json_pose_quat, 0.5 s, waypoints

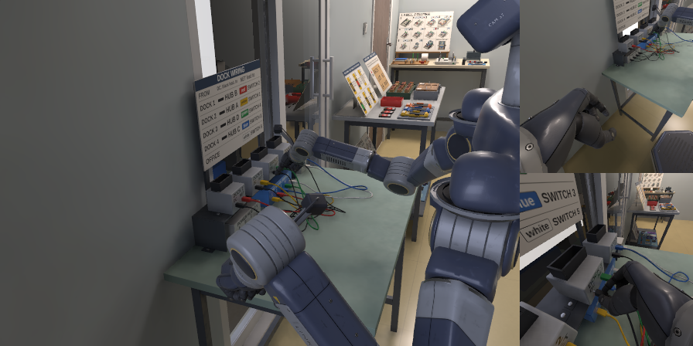R 688 -489 138, 62 3 -79, 5 -100 0, 0, tips 16 38 124, 16 58 126, 6 45 63, -10 43 56, -22 42 51. L 362 301 274, -15 -34 -93, -91 42 -1, 15, tips 15 -26 124, 15 -68 126, 6 -43 74, -10 -40 66, -21 -39 59. Base. Camera 115 798 714, 42 -83 -38, -90 -43 -6
{"right": {"position": [0.688, -0.489, 0.138], "rotation": [0.008, -0.945, -0.024, -0.327], "gripper": 0.000, "thumb": [0.016, 0.038, 0.124], "index": [0.016, 0.058, 0.126], "middle": [0.006, 0.045, 0.063], "ring": [-0.010, 0.043, 0.056], "little": [-0.022, 0.042, 0.051]}, "left": {"position": [0.362, 0.301, 0.274], "rotation": [0.159, 0.528, -0.828, 0.106], "gripper": 0.015, "thumb": [0.015, -0.026, 0.124], "index": [0.015, -0.068, 0.126], "middle": [0.006, -0.043, 0.074], "ring": [-0.010, -0.040, 0.066], "little": [-0.021, -0.039, 0.059]}, "base": [0.000, 0.000, 0.000]}

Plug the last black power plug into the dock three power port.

{"right": {"position": [0.700, -0.484, 0.138], "rotation": [0.004, -0.944, -0.021, -0.328], "thumb": [0.021, 0.075, 0.102], "index": [0.025, 0.018, 0.101], "ring": [-0.011, 0.043, 0.056], "little": [-0.021, 0.041, 0.052]}, "left": {"position": [0.363, 0.301, 0.273], "gripper": 0.014, "thumb": [0.014, -0.026, 0.124], "middle": [0.007, -0.044, 0.074]}}
